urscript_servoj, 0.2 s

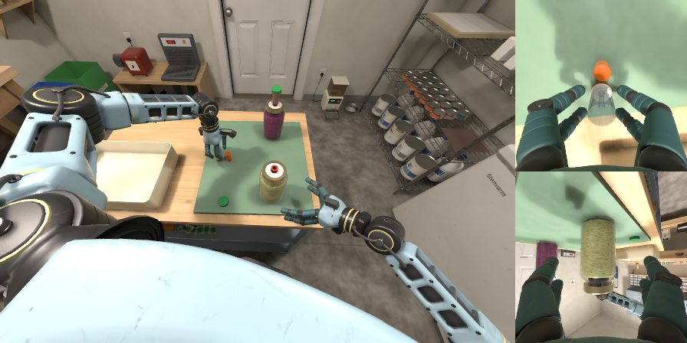R joints -1 49 -36 130 -113 36 56, 363 -20 936, 30 84 -45, -94 34 0, 112, tips 19 -66 131, 19 66 131, -19 66 131, -19 -66 131. L joints 85 58 -110 87 -91 66 -140, 492 344 862, -1 0 -100, -98 -19 1, 42, tips 19 29 131, 19 -29 131, -19 -29 131, -19 29 131. Torso joints 743. Base. Head 21 57. Camera 118 25 1429, 50 19 -84, 35 -94 0
servoj([-0.0102, 0.8609, -0.6319, 2.2637, -1.9737, 0.6197, 0.9825]) # right
rq_move(0) # right
set_thumb([0.019, -0.066, 0.131]) # right
set_index([0.019, 0.066, 0.131]) # right
set_middle([-0.019, 0.066, 0.131]) # right
set_ring([-0.019, -0.066, 0.131]) # right
servoj([1.4851, 1.0168, -1.9115, 1.5142, -1.5917, 1.1592, -2.4439]) # left
rq_move(159) # left
set_thumb([0.019, 0.029, 0.131]) # left
set_index([0.019, -0.029, 0.131]) # left
set_middle([-0.019, -0.029, 0.131]) # left
set_ring([-0.019, 0.029, 0.131]) # left
set_torso([0.743])
set_base([0.000, 0.000, 0.0000])
set_head([0.3591, 1.0013])

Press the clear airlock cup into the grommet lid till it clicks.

servoj([-0.0106, 0.8612, -0.6320, 2.2637, -1.9729, 0.6192, 0.9816]) # right
set_index([0.019, 0.067, 0.131]) # right
set_middle([-0.019, 0.067, 0.131]) # right
set_ring([-0.019, -0.065, 0.131]) # right
servoj([1.4742, 1.0116, -1.9135, 1.5075, -1.5960, 1.1467, -2.4440]) # left
set_thumb([0.019, 0.028, 0.131]) # left
set_index([0.019, -0.030, 0.131]) # left
set_ring([-0.019, 0.030, 0.131]) # left
set_base([0.000, 0.000, 0.0004])
